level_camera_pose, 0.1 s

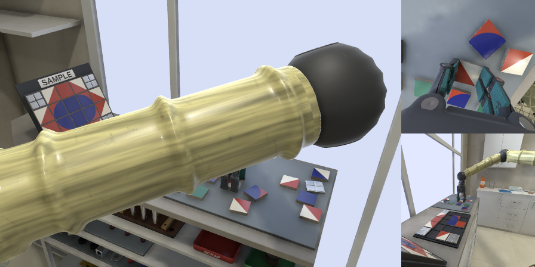R 98 599 789, 0 100 0, -42 0 -91, 48. Camera 630, 0 50 87, 100 -1 0
R524650447500600500458500409048

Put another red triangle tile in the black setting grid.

R522646448500600500458500409042
